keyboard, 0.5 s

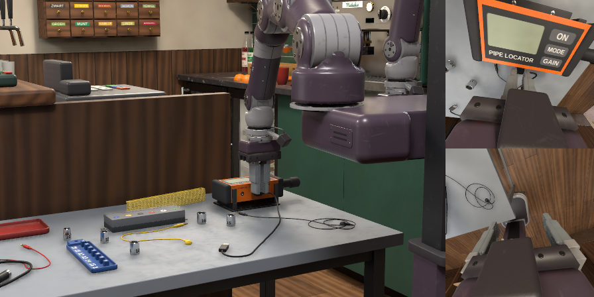R 400 277 1619, 0 100 0, 94 0 34, 94. L 88 397 1739, 0 100 0, 88 0 47, 14. Base. Camera 455, 0 17 99, 100 1 0

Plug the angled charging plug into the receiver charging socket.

R> w1 L> d2 r1 s2 x14
